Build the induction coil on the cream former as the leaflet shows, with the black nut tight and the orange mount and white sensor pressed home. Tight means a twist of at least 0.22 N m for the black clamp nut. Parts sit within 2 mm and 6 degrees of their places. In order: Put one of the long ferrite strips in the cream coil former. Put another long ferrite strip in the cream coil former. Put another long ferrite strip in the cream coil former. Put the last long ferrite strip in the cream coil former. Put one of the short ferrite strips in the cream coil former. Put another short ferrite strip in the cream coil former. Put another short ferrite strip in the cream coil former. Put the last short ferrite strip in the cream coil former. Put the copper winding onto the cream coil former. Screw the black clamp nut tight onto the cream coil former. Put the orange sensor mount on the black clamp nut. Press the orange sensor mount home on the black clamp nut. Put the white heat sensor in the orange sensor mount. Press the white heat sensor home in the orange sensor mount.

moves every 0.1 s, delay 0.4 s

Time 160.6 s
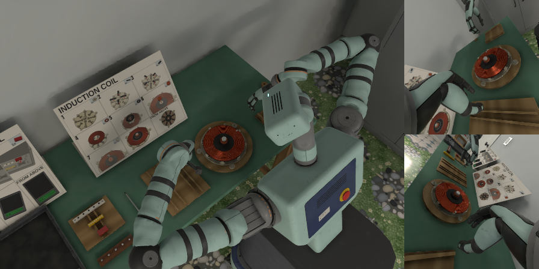C558 R555771451500600500400500491039t512514604i520565605m505566605e646725484 L490771397500600499475499403015t513480605i512441605m506463562e467734304

hold
hold
hold
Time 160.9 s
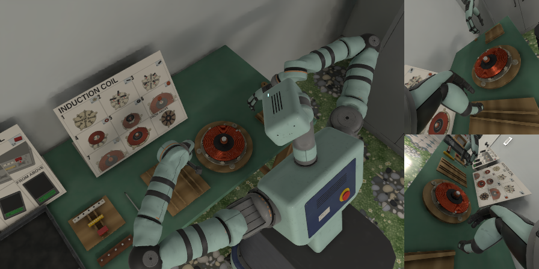C558 R555771451500600500400500491039t512514604i520565605m505566605e646725484 L490771397500600499475499403015t513480605i512441605m506463562e467734304

done
